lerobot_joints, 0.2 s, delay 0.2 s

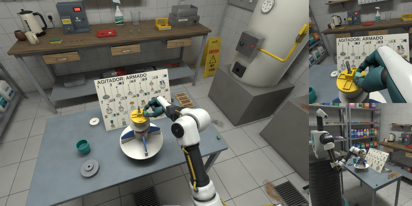R joints 6 6 129 31 -67 32, 496 -128 273, 33 70 -64, 94 -20 27, 0, tips 16 36 124, 17 58 126, 6 45 63, -10 43 56, -22 42 51. Torso joints 348. Base. Head -18 42. Camera 87 -29 733, 68 -23 -70, -31 -95 1
{"j1.pos": 6.0, "j2.pos": 5.6, "j3.pos": 129.5, "j4.pos": 31.2, "j5.pos": -67.0, "j6.pos": 32.3, "grip.pos": 0, "thumb_x.pos": 15.7, "thumb_y.pos": 36.1, "thumb_z.pos": 124.3, "index_x.pos": 16.6, "index_y.pos": 58.0, "index_z.pos": 125.9, "middle_x.pos": 6.4, "middle_y.pos": 44.9, "middle_z.pos": 62.8, "ring_x.pos": -10.3, "ring_y.pos": 42.6, "ring_z.pos": 56.1, "little_x.pos": -22.0, "little_y.pos": 41.6, "little_z.pos": 50.9, "t1.pos": 347.9, "forward.pos": 0.0, "left.pos": 0.0, "turn_left.pos": 0.0, "pan.pos": -17.9, "tilt.pos": 42.1}

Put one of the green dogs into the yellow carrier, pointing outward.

{"j1.pos": 19.2, "j2.pos": -4.6, "j3.pos": 125.3, "j4.pos": 15.3, "j5.pos": -95.0, "j6.pos": 31.6, "grip.pos": 0, "thumb_x.pos": 18.1, "thumb_y.pos": 47.6, "thumb_z.pos": 120.6, "index_x.pos": 17.7, "index_y.pos": 46.3, "index_z.pos": 121.4, "middle_x.pos": 6.3, "middle_y.pos": 44.9, "middle_z.pos": 62.7, "ring_x.pos": -10.6, "ring_y.pos": 42.1, "ring_z.pos": 55.9, "little_x.pos": -21.4, "little_y.pos": 41.0, "little_z.pos": 50.9, "t1.pos": 347.9, "forward.pos": -0.1, "left.pos": 0.1, "turn_left.pos": 0.0, "pan.pos": -17.9, "tilt.pos": 42.1}
